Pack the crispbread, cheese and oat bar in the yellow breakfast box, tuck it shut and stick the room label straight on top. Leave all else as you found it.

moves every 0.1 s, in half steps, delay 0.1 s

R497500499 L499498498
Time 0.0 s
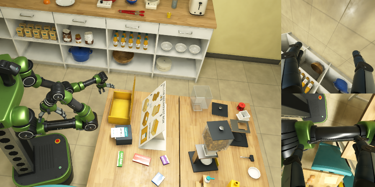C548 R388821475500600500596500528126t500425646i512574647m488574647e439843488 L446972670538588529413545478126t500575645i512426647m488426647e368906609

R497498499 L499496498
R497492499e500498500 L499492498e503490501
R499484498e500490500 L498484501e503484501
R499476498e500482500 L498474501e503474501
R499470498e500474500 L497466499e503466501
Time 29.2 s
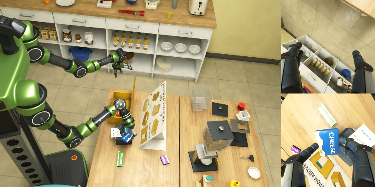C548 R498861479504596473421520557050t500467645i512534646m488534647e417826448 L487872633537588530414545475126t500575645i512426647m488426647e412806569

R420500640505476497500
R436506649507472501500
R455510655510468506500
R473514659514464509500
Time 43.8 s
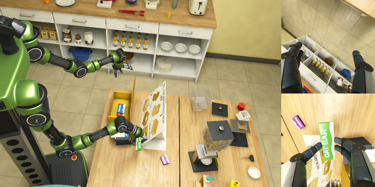C548 R520859463519598506402519504029t500477645i512522647m488522646e412829433 L487872633537588530414545475126t500575645i512426647m488426647e412806569

hold
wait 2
B499504496
B497513491
B495522484
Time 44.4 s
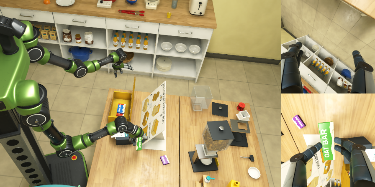C548 R519860463519598507402519505029t500477645i512522647m488522646e410829434 L488871632537588530414545476126t500575645i512426647m488426647e412806571

R494496506499500498500 B493531478
B491539473
B490546468
B489551463
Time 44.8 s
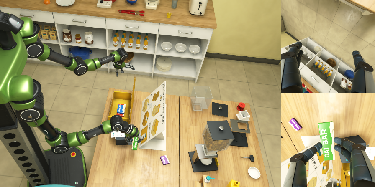C548 R510859465520598505403519512029t500477645i512522647m488522646e398829445 L491871636540588527412545482126t500575645i512426647m488426647e411806581

B488556459
B488560456
B488563454
B487564454
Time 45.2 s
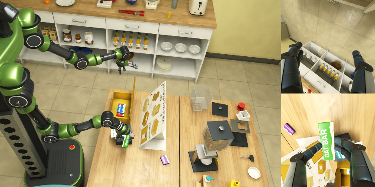C548 R493859468521598502405519526029t500477645i512522647m488522647e381829463 L500871641543588521411545495126t500575645i512426647m488426647e412806596

B486564454
B487563455
B488560457
B489556460
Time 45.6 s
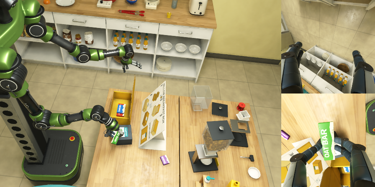C548 R479859475521598499409520537029t500477645i512522647m488522647e366829485 L507872645545588515411545506126t500575645i512426647m488426647e415806613

B489551463
B490545467
B492537473
B494529479
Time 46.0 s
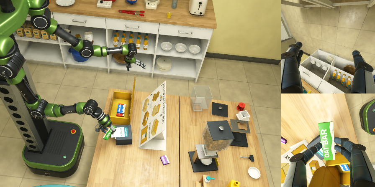C548 R468859481521598497414520547029t500477645i512522647m488522647e357829502 L514872647547588510412545516126t500575645i512426647m488426647e419806624

B495520485
B497512491
hold
hold
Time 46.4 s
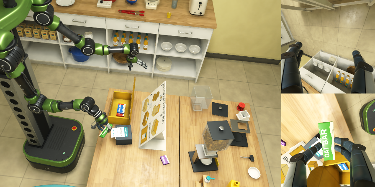C548 R464859483520598496416520550029t500477645i512522647m488522647e355829508 L517872647547588508413545519126t500575645i512426647m488426647e420806628

hold
hold
hold
R503500519501496502500
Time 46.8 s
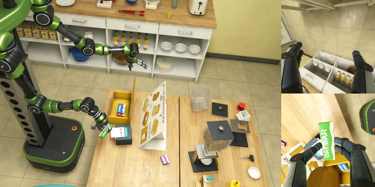C548 R465859483520598496416519550029t500477645i512522647m488522647e355829508 L517872647547588508413545519126t500575645i512426647m488426647e420806628

R511502537500492504500
R525506568500486509500
R535510597501480511500
R543512624500476513500
